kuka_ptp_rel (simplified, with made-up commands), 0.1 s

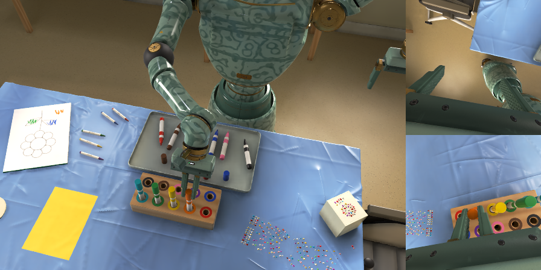R joints 97 6 -80 50 82 -86 73, 745 -67 145, 50 -1 -86, -3 -100 0, 18. L joints 26 135 -13 116 159 -91 37, 362 440 304, 0 0 -100, 0 -100 0, 110. Torso joints 228. Base. Camera 1195 73 1046, -58 -13 -80, -23 97 1

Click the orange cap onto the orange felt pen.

R: PTP_REL {A1 -0.13, A2 -0.06, A3 -0.02, A4 -0.10, A5 -0.16, A6 0.18, A7 -0.06}
R: GRIP(32.6)
L: PTP_REL {A1 0.08, A2 0.00, A3 -0.05, A4 0.03, A5 0.00, A6 -0.01, A7 -0.01}
